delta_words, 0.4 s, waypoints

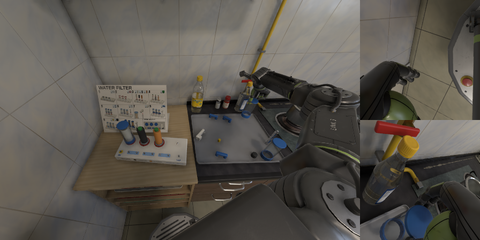R 462 453 623, 1 100 0, 81 -1 59, 48, tips 15 14 124, 24 77 125, 6 78 125, -10 40 61, -21 40 55. L -237 958 -185, 54 61 -59, 69 -71 -10, 96, tips 15 12 123, 21 -106 124, 4 -106 125, -13 -107 122, -28 -104 102. Base. Head -25 45. Camera 1445, 0 71 71, 100 0 0

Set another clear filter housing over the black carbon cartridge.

R left 20 up 83 near 8 ccw 17 close 15t501520497i499489499m500489497r500501496l500501497 L right 0 B500500500 E501500
